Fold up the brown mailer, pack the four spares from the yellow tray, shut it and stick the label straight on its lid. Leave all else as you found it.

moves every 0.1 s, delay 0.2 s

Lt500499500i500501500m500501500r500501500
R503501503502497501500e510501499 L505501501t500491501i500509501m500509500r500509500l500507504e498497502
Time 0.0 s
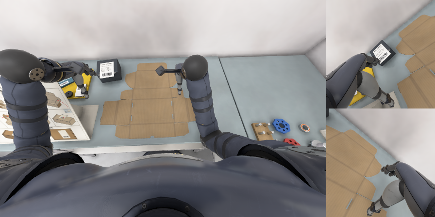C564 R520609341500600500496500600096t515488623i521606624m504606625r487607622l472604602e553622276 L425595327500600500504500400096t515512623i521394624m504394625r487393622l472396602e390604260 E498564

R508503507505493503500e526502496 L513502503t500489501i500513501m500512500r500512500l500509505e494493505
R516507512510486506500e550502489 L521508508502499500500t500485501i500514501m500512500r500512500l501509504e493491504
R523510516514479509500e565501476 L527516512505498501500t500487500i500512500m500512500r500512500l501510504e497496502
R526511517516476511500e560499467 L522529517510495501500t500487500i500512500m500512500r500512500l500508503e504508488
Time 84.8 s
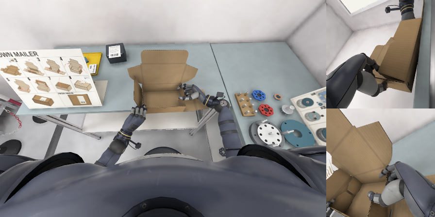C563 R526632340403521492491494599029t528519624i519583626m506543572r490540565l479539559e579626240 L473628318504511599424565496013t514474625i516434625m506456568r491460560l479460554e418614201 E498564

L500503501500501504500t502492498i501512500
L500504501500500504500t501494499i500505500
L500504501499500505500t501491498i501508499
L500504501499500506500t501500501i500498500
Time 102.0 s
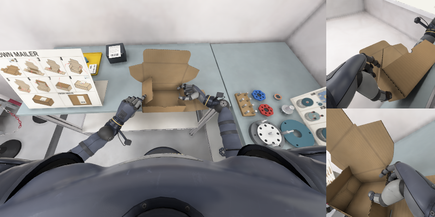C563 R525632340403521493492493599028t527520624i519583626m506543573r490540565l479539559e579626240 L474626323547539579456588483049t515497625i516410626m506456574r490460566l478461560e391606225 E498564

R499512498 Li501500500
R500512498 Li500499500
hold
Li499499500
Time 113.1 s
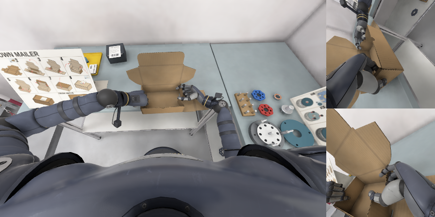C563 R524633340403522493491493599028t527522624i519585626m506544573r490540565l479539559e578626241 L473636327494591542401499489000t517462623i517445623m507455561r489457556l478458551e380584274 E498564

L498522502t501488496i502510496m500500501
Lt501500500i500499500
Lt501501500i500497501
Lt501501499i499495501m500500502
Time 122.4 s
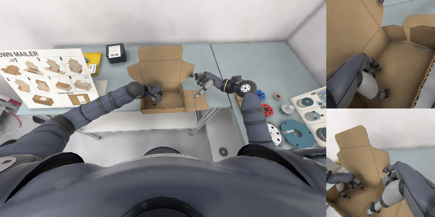C563 R539616344418557492481486597072t515488623i515605624m506544574r490540566l479539559e599617251 L494644338512599493452500413036t515489624i515419625m506457574r490460566l478461559e405603284 E498564

Lt501492501
R500502502
R503502494i500503499 Lt501493500i501505500
R508503485i500503499 Lt501487498i501513499m500500497r500499498l501499498
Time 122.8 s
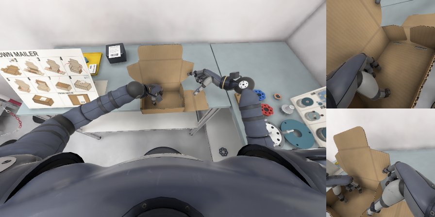C563 R539616345418557492481486597071t515488623i515604624m506544574r490540566l479539559e599617252 L494644338512599493451499413036t515488625i515419625m506457574r490460566l478461559e405603284 E498564

R514506474502501498500 Lt501479497i502520497r500500497
R517508468505502495500i501500500e504496457 Lt501477497i502521497m500500497l501499497
R515510478512505488500i500499500 Lt501480497i501511498m500500497r500500497
R511513493518508481500 Lt500499500i498485502m500500502r500500502l500500502
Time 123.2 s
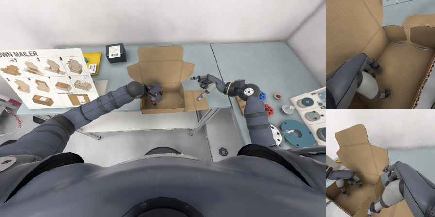C563 R545618335420560496482483597072t515488623i515607623m506544574r490540566l479539560e601616239 L494644337511599492451499413025t515487624i517436623m506457571r490460564l479460557e405603284 E498564

R509515502521510478500 Lt501502501i498481503m500500502r500500502l500501503
R508516505523510477500 Lt501503501m500500503
R507516504524511476500 Li499486501m500500502r500500502
R506516502524512478500 Lt501499501i499486501r500500501
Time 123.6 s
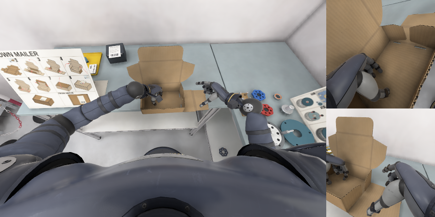C563 R551625334449579533486454588072t515488623i515606623m506544574r490540566l479539560e595617224 L494644338512599493451499413031t515489624i516428625m506457573r490460565l479461559e405603284 E498564

R506512494524513488500 Li499485501
R505508487524513498500 Li499488500
R506505483522513505500 Lt501498501i499490500
R507504482518511510500 Li499492500
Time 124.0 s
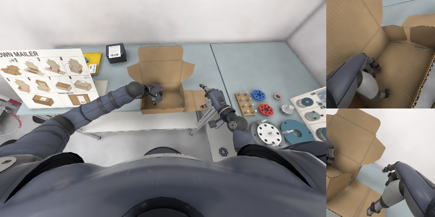C563 R554628331470566569494427568072t515488623i515606623m506544574r490540566l479539560e588613207 L494644338512599493451500413037t515489624i515415625m506457574r490460566l479461559e405603284 E498564

R506503482517510512500e529480496 Li500498500
R505503479520511514500e509492497 Li500501500
R504503475523512516500 Lt501496500i501501500
R502512480520510513500 Li501503500
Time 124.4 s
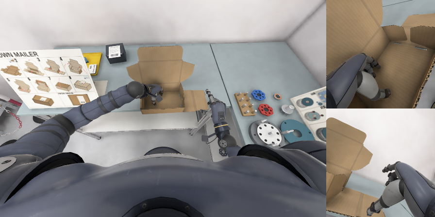C563 R556628323473542587515413547072t515488623i515606623m506544574r490540566l479539560e598605202 L494644338512599493451499413040t515490625i514413625m506457574r490460566l479461559e404603284 E498564

R501525490513506509500 Lt500495500i500504500
R501528499506503505500 Li500506500
R500524503 Lt500495501i500507501
R500515504 Lt501494501i501507501
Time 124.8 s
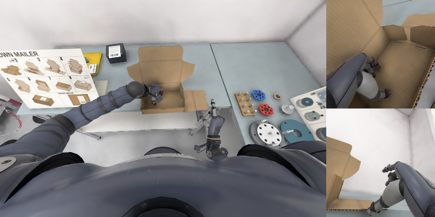C563 R558636316479518596532408524072t515488623i515606623m506544574r490540566l479539560e592610205 L494644338512599493451499413040t515490624i515413625m506457574r490460566l479461559e405603284 E498564

R500506503 L498516498t501493501i501508501
Lt501492500i501508500
Li501508500
Lt501491500i501509499
Li500509499
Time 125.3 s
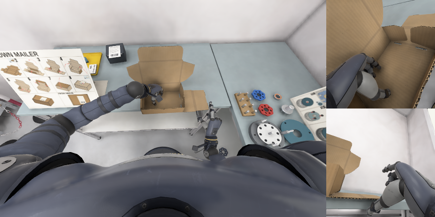C563 R558638317479518596532408524072t515488623i515606623m506544574r490540566l479539560e591612207 L494644338512599493451500413038t515490625i515416626m506457574r490460566l479461559e405603284 E498564

Lt501490500
hold
Lt501490500i500502500
Li500501500
hold
Lt501490499i500500501
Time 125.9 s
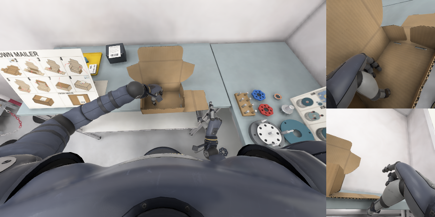C563 R558638317479518596532408524072t515488623i515606623m506544574r490540566l479539560e591612207 L494644338512599493451499413034t515489625i515422625m506457574r490460566l479461559e405603284 E498564

Lt501489499
Li500499500
hold
Li500498500
hold
Lt501489500i500498500
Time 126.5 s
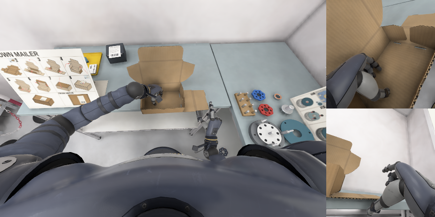C563 R558638317479518596532408524072t515488623i515606623m506544574r490540566l479539560e591612207 L494644338512599493451500413033t515487624i515421625m506457574r490460566l479461559e405603284 E498564

hold
Li500497500
Li500497501
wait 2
Li500496501
Lt502489500
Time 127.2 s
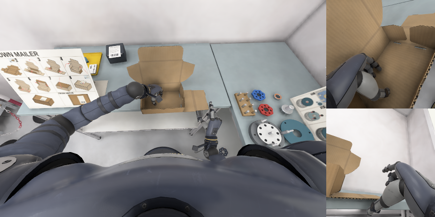C563 R558638317479518596532408524072t515488623i515606623m506544574r490540566l479539560e591612207 L494644338512599494451500413033t515487624i515421626m506457574r490460566l479461559e405603284 E498564

Li500495500
hold
Li500494500
Lt502490500
hold
Li500494500
hold
Lt502491500
Li500494500
hold
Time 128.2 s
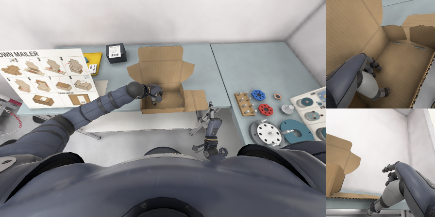C563 R558638317479518596532408524072t515488623i515606623m506544574r490540566l479539560e591612207 L494644338512599493451499413034t515487625i515418625m506457574r490460566l479461559e405603284 E498564

hold
hold
hold
Li499496500
Li499497500
hold
hold
hold
Lt502491499i500498500
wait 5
Li499499501
hold
hold
Lt503490500i500499500
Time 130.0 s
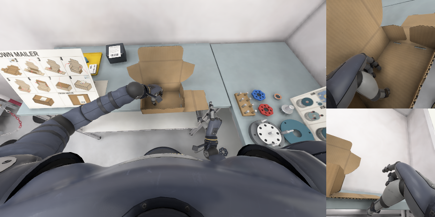C563 R558638317479518596532408524072t515488623i515606623m506544574r490540566l479539560e591612207 L494644338512599494451500413035t515488624i515419626m506457574r490460566l479461559e405603284 E498564

hold
Lt503490501
hold
hold
hold
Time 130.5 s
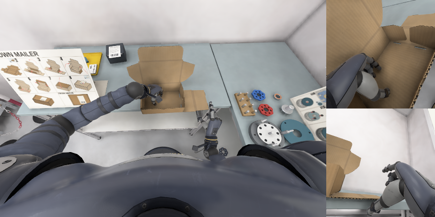C563 R558638317479518596532408524072t515488623i515606623m506544574r490540566l479539560e591612207 L494644338512599493451500413035t515488625i515419626m506457574r490460566l479461559e405603284 E498564

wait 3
Lt503490499
Li500499500
R500500505
R500500510 Li499500500
R500500517500500501500 Li499500500
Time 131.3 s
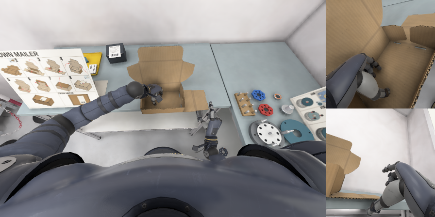C563 R558638317479518596532408525072t515488623i515606623m506544574r490540566l479539560e591612207 L494644338512599493451500413035t515488624i515419625m506457574r490460566l479461559e405603284 E498564

R500500524
R500498524
R500495517 Li500501500
R500490509500500501500 Lt503489500
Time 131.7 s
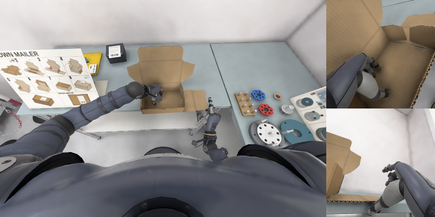C563 R557637326479518596532409524072t515488623i515606623m506544574r490540566l479539560e590615212 L494644338512599493451500413035t515488624i515419625m506457574r490460566l479461559e405603284 E498564

R501483505501499502500
R499478503502498504500t500502501
R492473502504497505500
R483475502504496506500t500504502
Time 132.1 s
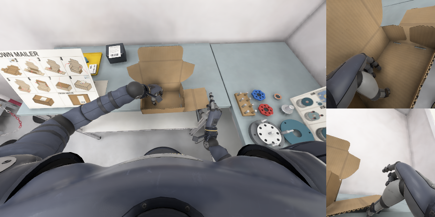C563 R557628327476514596536409523075t515485622i515606623m506544574r490540566l479539560e591614211 L494644338512599493451500413035t515488624i515419625m506457574r490460566l479461559e405603284 E498564

R473485502504495506500t500505502
R471494502504496505500
R478500502503497504500t503502501
R487503503502498503500t505501501 Lt503488499
